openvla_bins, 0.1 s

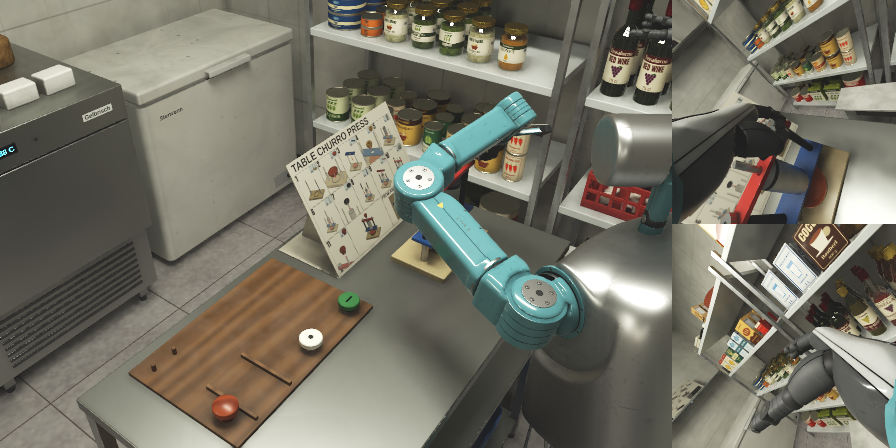R 654 -420 1326, -81 -37 46, 58 -46 67, 96, tips 15 -12 123, 21 106 124, 4 106 125. L 341 -128 1460, 1 80 60, 33 56 -76, 0, tips 33 -78 95, 32 -111 121, 6 -41 64. Base. Camera 991, 0 -81 -59

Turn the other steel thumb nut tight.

128 128 128 128 128 128 255 128 128 128 128 128 128 128 128 128 127 129 126 128 128 128 0 128 128 128 128 129 129 128 128 128 128 128 128
